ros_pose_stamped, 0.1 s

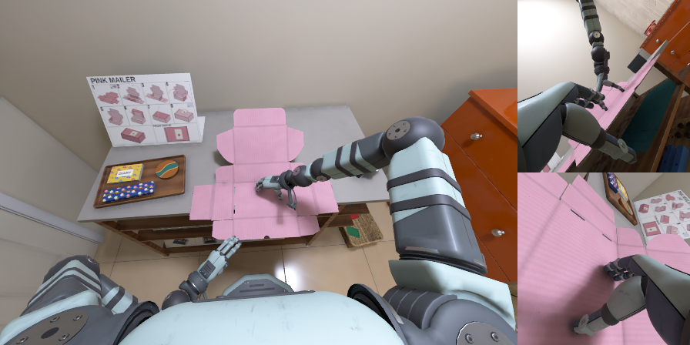R 477 -71 813, 1 3 -100, 47 88 3, 81, tips 13 -9 103, 18 89 104, 3 90 105, -11 90 102. L 260 74 816, 51 -49 -71, -51 49 -71, 81, tips 13 11 103, 17 -85 105, 4 -90 105, -11 -90 102. Base. Head -4 56. Camera 123 -4 1495, 56 -4 -83, -7 -100 0
right_pose: {position: {x: 0.4771, y: -0.0714, z: 0.8132}, orientation: {x: -0.240, y: -0.971, z: -0.017, w: 0.001}}
right_gripper: {position: 0.0806}
right_thumb: {thumb_x: 0.0130, thumb_y: -0.0092, thumb_z: 0.1028}
right_index: {index_x: 0.0176, index_y: 0.0889, index_z: 0.1039}
right_middle: {middle_x: 0.0033, middle_y: 0.0895, middle_z: 0.1054}
right_ring: {ring_x: -0.0105, ring_y: 0.0899, ring_z: 0.1022}
left_pose: {position: {x: 0.2603, y: 0.0743, z: 0.8159}, orientation: {x: -0.364, y: 0.849, z: -0.352, w: 0.149}}
left_gripper: {position: 0.0806}
left_thumb: {thumb_x: 0.0127, thumb_y: 0.0106, thumb_z: 0.1032}
left_index: {index_x: 0.0171, index_y: -0.0854, index_z: 0.1054}
left_middle: {middle_x: 0.0036, middle_y: -0.0897, middle_z: 0.1050}
left_ring: {ring_x: -0.0106, ring_y: -0.0900, ring_z: 0.1024}
base: {forward: 0.0000, left: 0.0000, turn_left: 0.000}
head: {pan: -0.070, tilt: 0.976}

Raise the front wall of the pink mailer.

right_pose: {position: {x: 0.4756, y: -0.0736, z: 0.8068}, orientation: {x: -0.242, y: -0.970, z: -0.012, w: 0.003}}
right_gripper: {position: 0.0711}
right_thumb: {thumb_x: 0.0139, thumb_y: -0.0060, thumb_z: 0.1029}
right_index: {index_x: 0.0178, index_y: 0.0890, index_z: 0.1043}
right_middle: {middle_x: 0.0025, middle_y: 0.0876, middle_z: 0.1062}
left_pose: {position: {x: 0.2461, y: 0.0434, z: 0.7761}, orientation: {x: -0.369, y: 0.837, z: -0.372, w: 0.159}}
left_thumb: {thumb_x: 0.0126, thumb_y: 0.0103, thumb_z: 0.1033}
left_index: {index_x: 0.0172, index_y: -0.0889, index_z: 0.1039}
left_middle: {middle_x: 0.0034, middle_y: -0.0896, middle_z: 0.1059}
left_ring: {ring_x: -0.0105, ring_y: -0.0894, ring_z: 0.1024}
base: {forward: -0.0001, left: 0.0000, turn_left: 0.000}
